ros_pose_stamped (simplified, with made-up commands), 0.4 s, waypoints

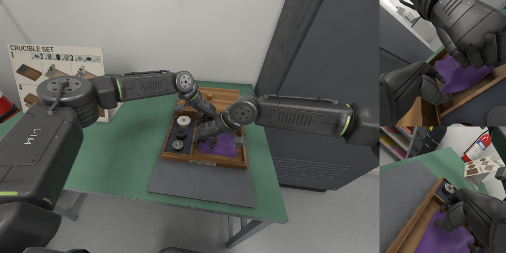R 455 12 45, 0 0 -100, 3 100 0, 15, tips 13 20 104, 13 59 105, 6 36 61, -8 34 56, -18 33 49. L 562 12 46, 0 0 -100, -4 100 0, 15, tips 13 -20 105, 13 -59 105, 6 -36 62, -8 -33 55, -18 -33 50. Base. Camera 134 12 475, 69 11 -72, 15 -99 0
right_pose: {position: {x: 0.4552, y: 0.0115, z: 0.0448}, orientation: {x: -0.015, y: -1.000, z: -0.002, w: 0.001}}
right_gripper: {position: 0.0148}
right_thumb: {thumb_x: 0.0127, thumb_y: 0.0202, thumb_z: 0.1042}
right_index: {index_x: 0.0129, index_y: 0.0589, index_z: 0.1051}
right_middle: {middle_x: 0.0056, middle_y: 0.0364, middle_z: 0.0612}
right_ring: {ring_x: -0.0085, ring_y: 0.0341, ring_z: 0.0556}
right_little: {little_x: -0.0185, little_y: 0.0334, little_z: 0.0491}
left_pose: {position: {x: 0.5619, y: 0.0123, z: 0.0460}, orientation: {x: 0.022, y: -1.000, z: 0.001, w: 0.002}}
left_gripper: {position: 0.0151}
left_thumb: {thumb_x: 0.0127, thumb_y: -0.0198, thumb_z: 0.1048}
left_index: {index_x: 0.0129, index_y: -0.0587, index_z: 0.1050}
left_middle: {middle_x: 0.0056, middle_y: -0.0365, middle_z: 0.0616}
left_ring: {ring_x: -0.0080, ring_y: -0.0334, ring_z: 0.0555}
left_little: {little_x: -0.0177, little_y: -0.0330, little_z: 0.0499}
base: {forward: 0.0000, left: 0.0000, turn_left: 0.000}

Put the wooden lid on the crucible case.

right_pose: {position: {x: 0.4551, y: 0.0111, z: 0.0773}, orientation: {x: -0.015, y: -1.000, z: -0.002, w: 0.001}}
right_gripper: {position: 0.0147}
right_index: {index_x: 0.0131, index_y: 0.0581, index_z: 0.1046}
right_middle: {middle_x: 0.0056, middle_y: 0.0364, middle_z: 0.0620}
right_ring: {ring_x: -0.0085, ring_y: 0.0340, ring_z: 0.0559}
right_little: {little_x: -0.0183, little_y: 0.0335, little_z: 0.0488}
left_pose: {position: {x: 0.5619, y: 0.0119, z: 0.0777}, orientation: {x: 0.022, y: -1.000, z: 0.001, w: 0.002}}
left_gripper: {position: 0.0150}
left_thumb: {thumb_x: 0.0127, thumb_y: -0.0198, thumb_z: 0.1049}
left_index: {index_x: 0.0126, index_y: -0.0583, index_z: 0.1059}
left_middle: {middle_x: 0.0056, middle_y: -0.0366, middle_z: 0.0623}
left_ring: {ring_x: -0.0080, ring_y: -0.0334, ring_z: 0.0556}
left_little: {little_x: -0.0172, little_y: -0.0331, little_z: 0.0495}
base: {forward: 0.0001, left: -0.0004, turn_left: 0.000}
